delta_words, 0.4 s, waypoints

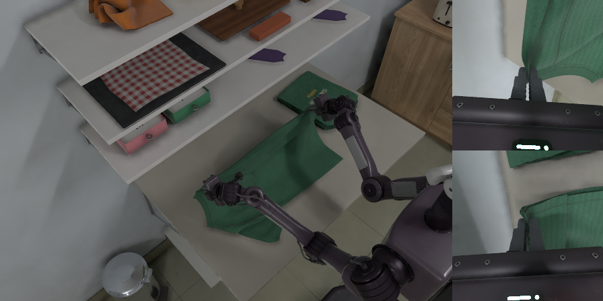R 302 1294 1231, -50 66 56, 43 75 -50, 4. L -159 1297 829, -52 67 53, 44 74 -51, 4. Base. Camera 1495, -5 79 62, 100 6 0

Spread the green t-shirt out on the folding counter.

R away 1 tipaway 0 close 4 L left 1 tipaway 0 close 4 B499500500
